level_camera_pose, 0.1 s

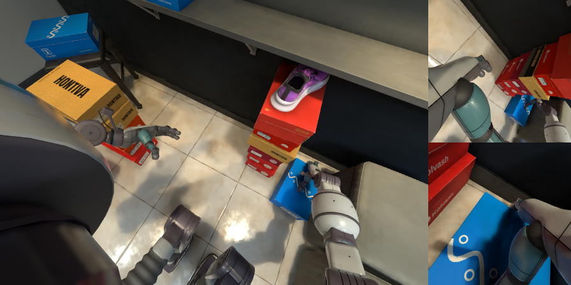R 555 987 217, -10 99 -13, 58 17 80, 119, tips 20 -45 129, 30 160 131, 6 160 132. L -158 545 240, 89 25 -39, -14 -67 -73, 119, tips 21 44 130, 30 -159 131, 6 -160 132. Base. Head 37 65. Camera 1072, 0 91 42, 100 0 0
R639747304490599487558517580119t500500500i500500500m500500500 L461636310589525461486433427119t500500500i500500500m500500500 B500500500 E500500

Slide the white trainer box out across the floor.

R633749298490599487558516580119t501501501
